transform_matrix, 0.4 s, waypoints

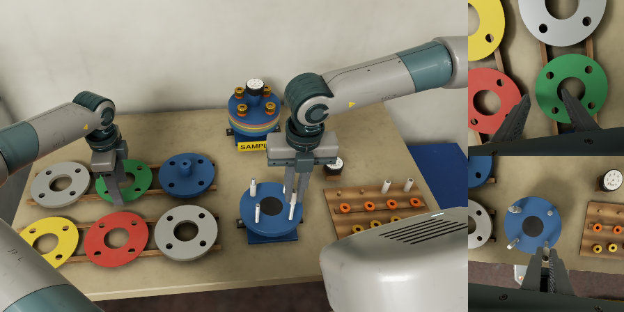R 470 -34 1004, 0 0 -100, -13 -99 0, 14. L 648 361 890, 0 0 -100, 100 -8 0, 62. Camera -33 176 1688, 68 -11 -73, -17 -99 -1
right matrix: 0.992 -0.127 -0.002 0.470 -0.127 -0.992 0.001 -0.034 -0.003 -0.001 -1.000 1.004; gripper: 0.014
left matrix: 0.081 0.997 -0.002 0.648 0.997 -0.081 -0.002 0.361 -0.002 -0.002 -1.000 0.890; gripper: 0.062

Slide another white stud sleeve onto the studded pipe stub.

right matrix: 0.992 -0.127 -0.002 0.470 -0.127 -0.992 0.001 -0.034 -0.002 -0.001 -1.000 0.999; gripper: 0.008
left matrix: 0.080 0.997 -0.002 0.648 0.997 -0.080 -0.001 0.361 -0.002 -0.002 -1.000 0.890
